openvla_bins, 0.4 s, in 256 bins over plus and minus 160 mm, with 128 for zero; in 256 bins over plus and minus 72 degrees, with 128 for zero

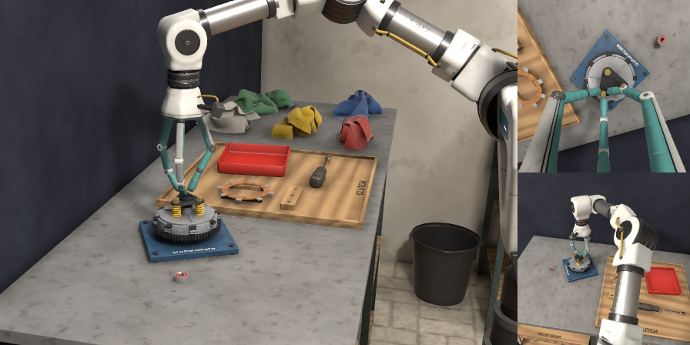R -147 28 1404, -3 94 33, -89 13 -43, 14, tips 0 -13 200, 12 7 200, -12 7 200. Base. Camera 609, 2 -94 -34

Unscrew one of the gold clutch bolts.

128 128 128 129 97 116 0 128 133 126 123 124 125 134 124 125 128 128 128
